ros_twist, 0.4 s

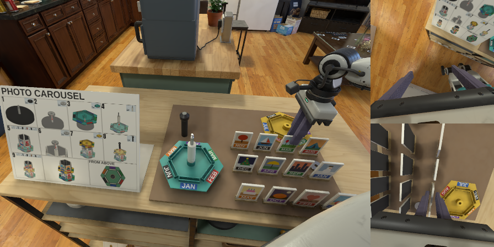R 350 -535 895, 0 0 -100, 84 -54 0, 21. L 403 362 1175, 0 0 -100, 0 -100 0, 128. Base. Head -26 44. Camera 144 -36 1350, 65 -32 -69, -44 -90 0

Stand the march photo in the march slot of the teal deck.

right_twist: {linear: {x: -0.001, y: 0.000, z: -0.005}, angular: {x: 0.00, y: 0.00, z: 0.00}}
right_gripper: {position: 0.000}
left_twist: {linear: {x: 0.000, y: 0.000, z: 0.000}, angular: {x: 0.00, y: 0.00, z: 0.00}}
left_gripper: {position: 0.128}
cmd_vel: {linear: {x: 0.000, y: 0.000}, angular: {z: 0.000}}
head: {pan: 0.00, tilt: 0.00}
